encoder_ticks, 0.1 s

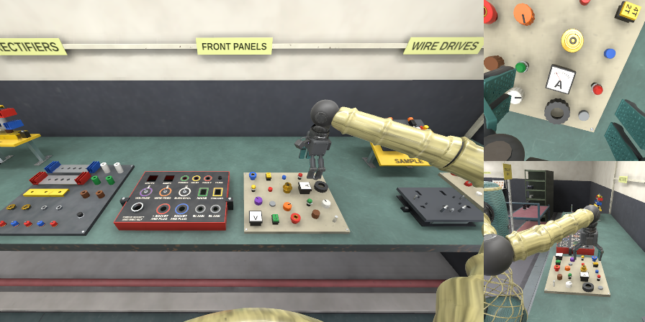R joints 93 71 93 114 -87 -95 -35, 637 -402 943, 1 0 -100, 98 -20 1, 112. Torso joints 565. Base. Head -12 38. Camera 123 -19 1429, 77 -16 -61, -21 -98 0
3106,2860,3105,3348,1063,970,1648,112,565,0,0,2048,1912,2483

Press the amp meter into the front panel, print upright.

3106,2859,3104,3348,1063,971,1649,112,565,0,0,2048,1913,2483
